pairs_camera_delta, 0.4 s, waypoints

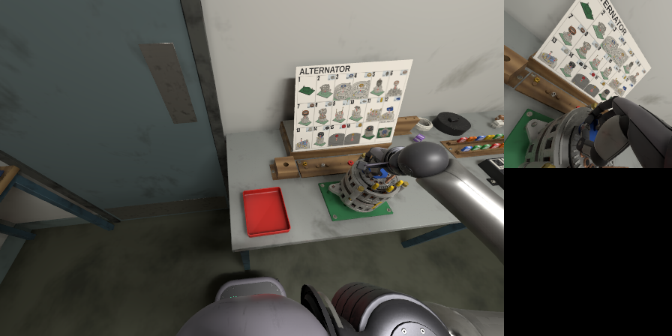R 337 8 544, 0 58 82, 29 -78 55, 2, tips 12 29 91, 15 50 92, 5 38 53, -9 36 47. Base. Head -6 54. Camera 612, 0 -58 -81

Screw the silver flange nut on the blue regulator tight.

position x=+1 y=+0 z=+0 rotation rx=-0.2 ry=+0.0 rz=+0.0 grip=+8 thumb thumb_x=+1 thumb_y=-6 thumb_z=+0 index index_x=+0 index_y=+6 index_z=-1 middle middle_x=+0 middle_y=+0 middle_z=+1 ring ring_x=+0 ring_y=+0 ring_z=+2 | base forward=+0 left=+0 turn_left=+0.0
